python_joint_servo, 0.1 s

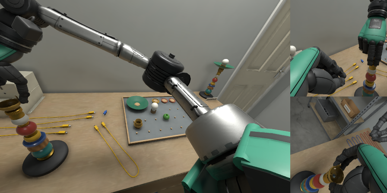R joints 112 21 -78 76 117 -78 -38, 526 44 271, 0 -2 -100, -10 99 -2, 32, tips 14 24 124, 24 70 125, 6 70 125, -10 41 58, -22 41 52. L joints 75 46 -24 81 108 -88 -4, 565 209 317, -23 -57 -79, -73 63 -25, 0, tips 14 -43 124, 22 -52 126, 4 -52 125, -12 -51 122, -28 -53 109. Torso joints 165. Base. Head -41 24. Camera 173 -60 474, 58 -60 -55, -64 -76 15
right.servo_j([1.953, 0.370, -1.363, 1.327, 2.044, -1.366, -0.669])
right.gripper.move(0.032)
right.move_thumb(0.014, 0.024, 0.124)
right.move_index(0.024, 0.070, 0.125)
right.move_middle(0.006, 0.070, 0.125)
right.move_ring(-0.010, 0.041, 0.058)
right.move_little(-0.022, 0.041, 0.052)
left.servo_j([1.312, 0.809, -0.415, 1.411, 1.883, -1.529, -0.070])
left.gripper.move(0.000)
left.move_thumb(0.014, -0.043, 0.124)
left.move_index(0.022, -0.052, 0.126)
left.move_middle(0.004, -0.052, 0.125)
left.move_ring(-0.012, -0.051, 0.122)
left.move_little(-0.028, -0.053, 0.109)
torso.move(0.165)
base.move(0.000, 0.000, 0.000)
head.move(-0.714, 0.418)

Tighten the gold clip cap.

right.servo_j([2.070, 0.493, -1.493, 1.587, 1.845, -1.132, -0.051])
right.gripper.move(0.017)
right.move_thumb(0.017, 0.032, 0.122)
right.move_index(0.023, 0.067, 0.124)
right.move_middle(0.006, 0.068, 0.124)
right.move_ring(-0.010, 0.042, 0.056)
right.move_little(-0.021, 0.041, 0.052)
left.servo_j([1.320, 0.810, -0.414, 1.410, 1.883, -1.532, -0.066])
left.move_thumb(0.015, -0.046, 0.123)
left.move_index(0.021, -0.048, 0.125)
left.move_ring(-0.012, -0.052, 0.122)
torso.move(0.162)
